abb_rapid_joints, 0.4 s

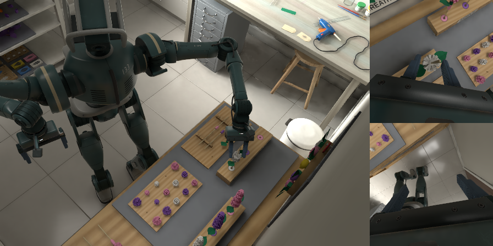R joints -2 122 30 117 -49 97 -141, 313 -314 385, 0 0 -100, 0 -100 0, 110. L joints 97 70 -102 96 -87 52 -2, 551 348 179, 47 -25 -84, -47 -88 0, 46. Torso joints 378. Base. Camera 980 -279 1369, -46 35 -82, 51 85 8
T_ROB_R: MoveAbsJ [-1.5,121.8,30.0,116.9,-49.0,96.9,-141.3], vmax, fine, tool0;
T_ROB_R: g_MoveTo 110.0;
T_ROB_L: MoveAbsJ [97.1,69.8,-102.2,96.2,-87.0,51.9,-2.3], vmax, fine, tool0;
T_ROB_L: g_MoveTo 46.2;
Set_torso [377.8];
Set_base [0.0,0.0,0.0];

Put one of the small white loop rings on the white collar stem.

T_ROB_L: MoveAbsJ [98.7,71.6,-101.2,97.8,-86.5,54.3,-2.5], vmax, fine, tool0;
Set_base [-0.2,0.0,0.0];
